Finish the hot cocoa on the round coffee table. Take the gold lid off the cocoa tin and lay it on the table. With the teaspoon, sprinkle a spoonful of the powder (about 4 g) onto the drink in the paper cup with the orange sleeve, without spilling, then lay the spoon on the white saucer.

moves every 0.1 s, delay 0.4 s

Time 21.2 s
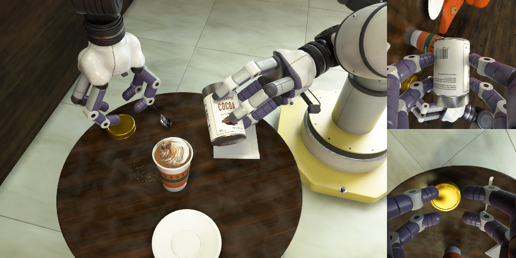C549 R451674417499600500579501561042t529466712i529533712m471533712r471467712e469582532 L518647388417515447507407463068t529547734i529453734m471453734r471547735e609561343

R508501522501503498500t500502499i500499499m500499499r500501499e499499518
R507501522t500504498i500495497m500494497r500506497e500496520
R507501522501502499500t500500499i500498499m500498499r500502499e500498519
R507501519501502499500t500504499i500493498m500494498r500506498
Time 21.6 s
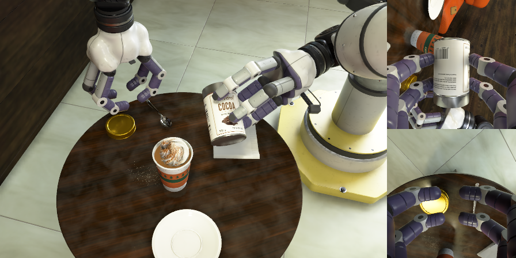C549 R455673426498600499581502559030t529470711i529526711m471526711r471474711e468581543 L518647388417515447507407463068t529547734i529453734m471453734r471547735e609561343

R507504517t500502502i500502502m500502502r500498502
R505504513501501499500t500502500i500499500m500498500r500502500
R504503510t500500501i500504502m500504502r500496502
R503505507
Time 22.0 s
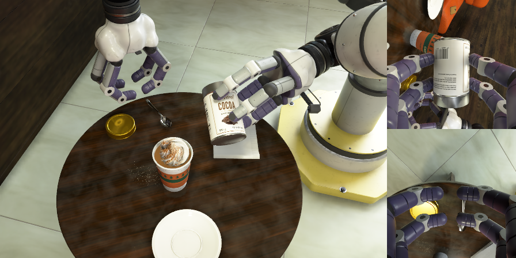C549 R458673435499600499583501556023t529474709i529522709m471522709r471478709e468580552 L518647388417515447507407463068t529547734i529453734m471453734r471547735e609560343

R502506506r500497501
R502506506m500501500
R503506506i500501500
R503506505
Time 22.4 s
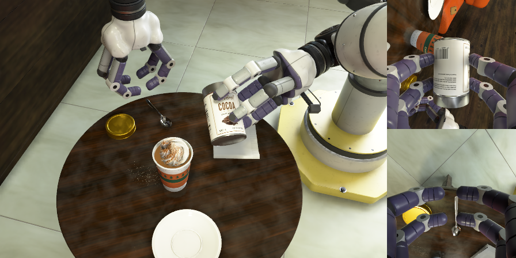C549 R460675441499600500584501555021t529476710i529522710m471522710r471478710e468581558 L518647388417515447507407463068t529547734i529453734m471453734r471547735e609561343

R502504504
R501502503
R500501502
hold
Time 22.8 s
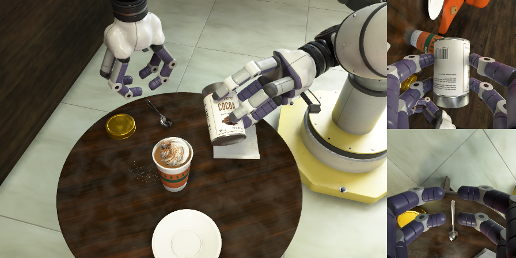C549 R461678443500600500584500555023t529475711i529524711m471524710r471476711e468582560 L518647388417515447507407463068t529547734i529453734m471453734r471547735e609561343

hold
hold
R500505500
R500510499
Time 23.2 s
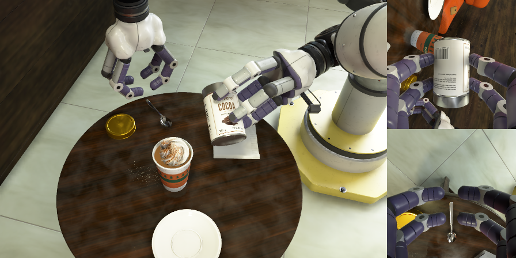C549 R462679444500600500583500555023t529475711i529524711m471524710r471476711e468583561 L518647388417515447507407463068t529547734i529453734m471453734r471547735e609561343

R500516499e499505497
R500517499e499505497 Le499497501
R500515499e500503500
R500511499
R500509500 Li500515497r500483496
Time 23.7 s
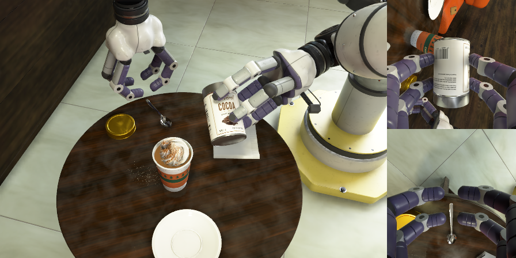C549 R462681444500600500584500555023t529475711i529524711m471524710r471476711e468584561 L518647388417515447507407463068t529547734i529453734m471453734r471547735e609561343

R500512501
R500509500
R501505500
R501506500
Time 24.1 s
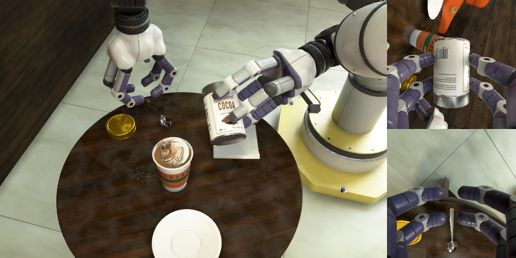C549 R462686443500600500584500555023t529475711i529524711m471524710r471476711e468585560 L518647388417515447507407463068t529547734i529453734m471453734r471547735e609560344

hold
Rm500501502r500499502
hold
Rt500505500i500495500m500497502r500503502
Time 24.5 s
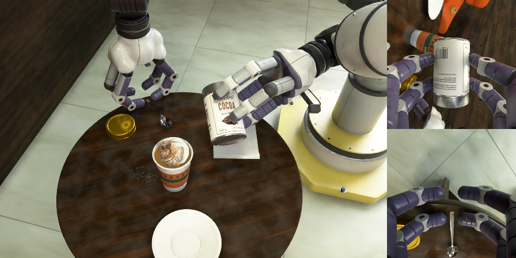C549 R461690444500600500584500555023t529475711i529524711m471524709r471476710e468587560 L518647388417515447507407463068t529546734i529453734m471453734r471547735e609560344

hold
Rt500505500i500495500m500496501r500504501
Rt500504500i500495500m500496501r500504501
Ri500495500m500496501r500504501
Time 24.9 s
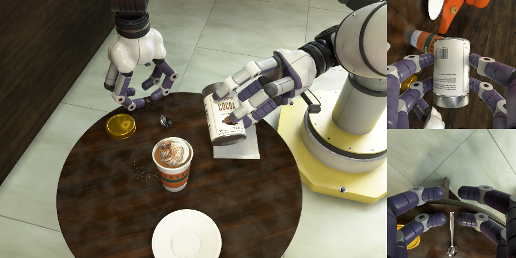C549 R461690444500600499584500555023t529475711i529524711m471524709r471476709e468587561 L518647388417515447507407463068t529546734i529453734m471453734r471547735e609560344

R500505501t500503500i500495500m500496501r500504501
Rt500503500i500495500m500496501r500504501
Rt500504500i500495500r500504501
Rt500504500i500495500m500497501r500504501
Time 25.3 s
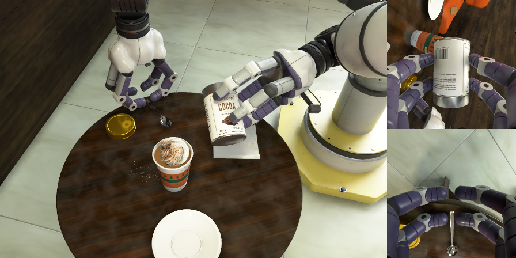C549 R462690443500600499583500555010t529482711i529518711m471519709r471481709e468587560 L518647388417515447507407463068t529546734i529453734m471453734r471547735e609560344

Rt500504500m500497502
Rt500504500m500497502r500503502
Rt500500499i500497498m500500501r500501500
Rt500500499m500499500
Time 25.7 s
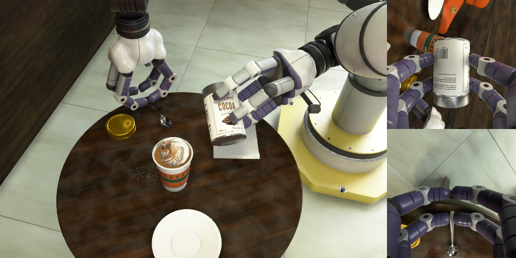C549 R462690443500600499584500555001t529486711i529512711m471515709r471485709e468587560 L518647388417515447507407463068t529546734i529453734m471453734r471547735e609560344

Rt500501498i500495497m500498499r500502499
Ri500496498m500498500
hold
hold
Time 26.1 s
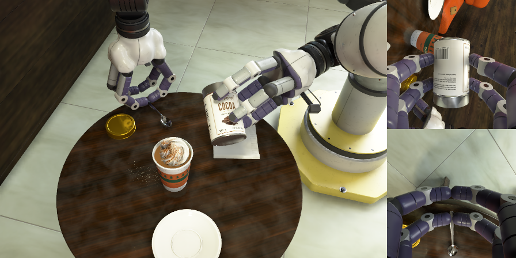C549 R462690443500600499583500555000t529488711i529511711m471514710r471487710e468587560 L518647388417515447507407463068t529546734i529453734m471453734r471547735e609560344

R500502501
R500500501
R500497501
R500493501
R500489500i500497499
R500486500
R500482500t500501499
R500478500
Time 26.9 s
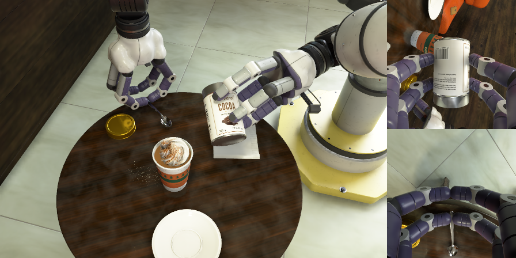C549 R462689444500600500584500555000t529487710i529509710m471514710r471487710e468587560 L518647388417515447507407463068t529546734i529453734m471453734r471547735e609560344

R500478500e501487501
R500482500i500498499
R500490500
hold
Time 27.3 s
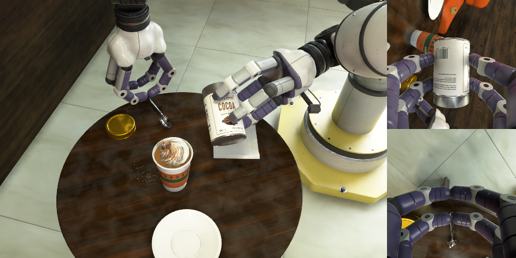C549 R462684444500600500583500555000t529487710i529509711m471514710r471487710e468585561 L518647388417515447507407463068t529546734i529453734m471453734r471547735e609560344

hold
hold
R505501497500502500500
R510503493500505500500
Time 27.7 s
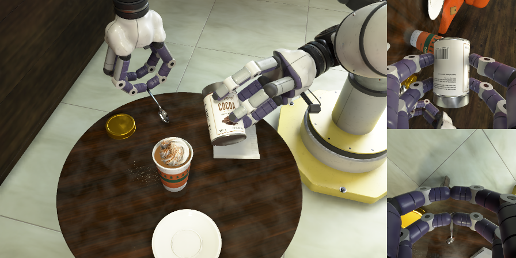C549 R462676444499600500584501555000t529487710i529509711m471514710r471487710e468581561 L518647388417515447507407463068t529546734i529453734m471453734r471547735e609560344

R519505488500508500500
R525507484500509500500
R530508482500510500500
R529509482500510500500t500501500e500499480
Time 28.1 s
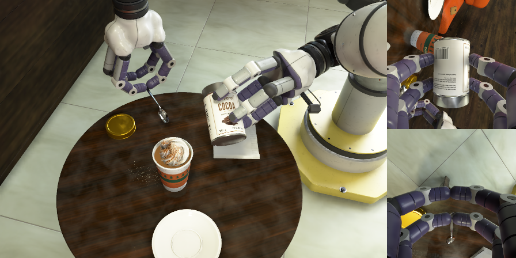C549 R462676443500600500584500554000t529487710i529509711m471514710r471487710e468581561 L518647388417515447507407463068t529546734i529453734m471453734r471547735e609560344

R523511486500508499500
R515512491499505499500i500499499
R506516496499503499500t500501499
R501515499
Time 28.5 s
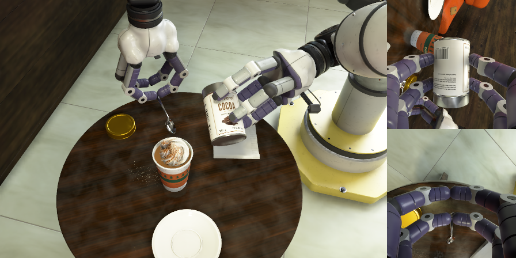C549 R472679437499600500591500542000t529487710i529509711m471514710r471487710e468582554 L518647388417515447507407463068t529546734i529453734m471453734r471547735e609560344

R500512500
R500511501
R500509500
R500505500
